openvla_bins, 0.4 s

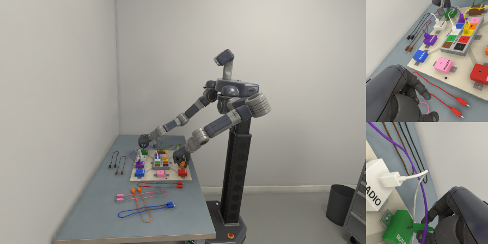R -306 192 1518, -18 60 78, -98 -9 -16, 2, tips 16 34 124, 16 58 126, 7 45 63, -10 43 56, -21 42 51. L -5 236 1084, 2 92 39, 88 18 -45, 11, tips 15 -28 125, 15 -65 125, 6 -44 74, -10 -40 66, -21 -39 59. Base. Camera 1485, 5 -96 -27

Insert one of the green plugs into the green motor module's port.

127 132 131 129 128 130 0 128 128 128 128 128 128 128 128 128 128 128 128 128 128 128 128 128 128 128 128 128 30 128 128 128 128 128 128 128 128 128 128 128 128 128 128 128 128 128 128
